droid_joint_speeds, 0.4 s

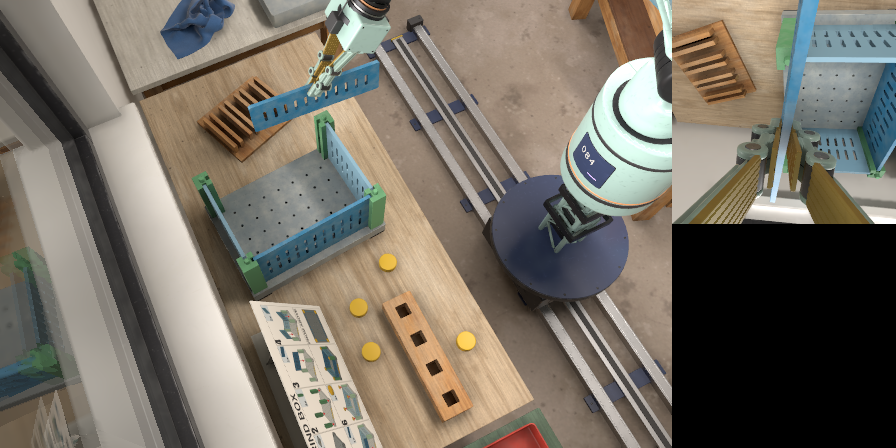R joints 33 28 116 -119 -17 94, 755 -373 375, 51 -3 -86, 6 100 0, 8. Torso joints 221. Camera 1059 443 1545, -15 -37 -92, -90 43 -3

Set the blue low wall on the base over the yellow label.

[-0.12, 0.20, -0.51, -0.60, -0.28, 0.49, 1.00, 0.000]
